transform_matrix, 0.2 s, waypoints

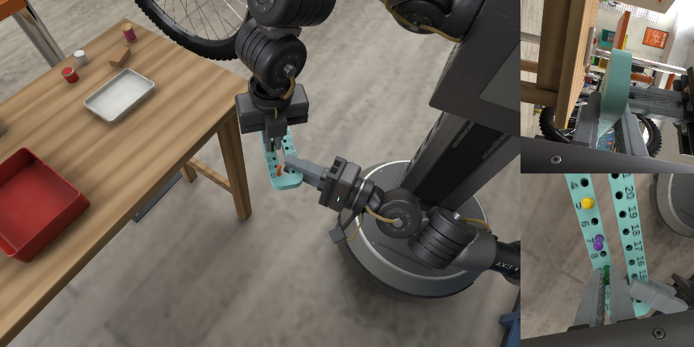R 385 -404 107, -1 0 -100, -65 76 0, 7. L 390 -359 70, 2 -100 2, -1 2 100, 16. Camera 700 -224 612, -42 -28 -86, -50 86 -4
right matrix: -0.756 -0.655 -0.011 0.385 -0.655 0.756 -0.005 -0.404 0.012 0.004 -1.000 0.107; gripper: 0.007
left matrix: 1.000 -0.007 0.017 0.390 0.017 0.018 -1.000 -0.359 0.007 1.000 0.018 0.070; gripper: 0.016

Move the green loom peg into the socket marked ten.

right matrix: -0.756 -0.655 -0.015 0.389 -0.654 0.756 -0.016 -0.400 0.022 -0.002 -1.000 0.125; gripper: 0.000
left matrix: 1.000 -0.011 0.008 0.390 0.008 -0.001 -1.000 -0.359 0.011 1.000 -0.001 0.065; gripper: 0.000
